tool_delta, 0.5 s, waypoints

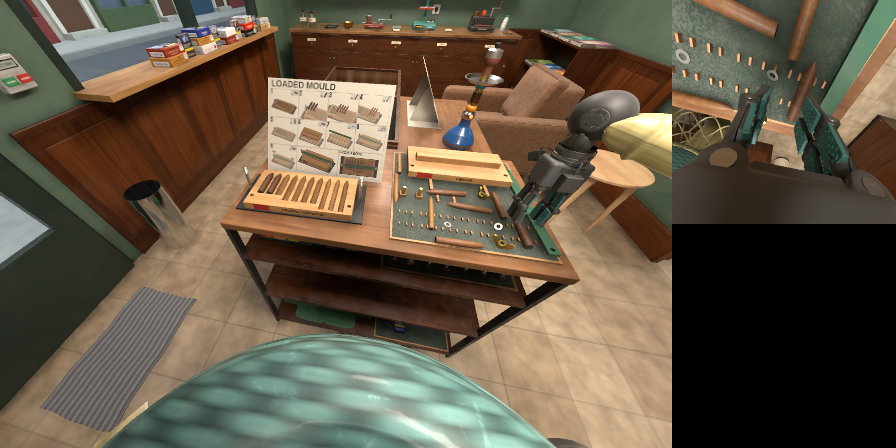R 485 406 398, -3 99 -13, 98 1 -19, 42. Camera 493, 0 74 67, 100 0 0

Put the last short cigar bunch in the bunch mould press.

R503528503498500498500
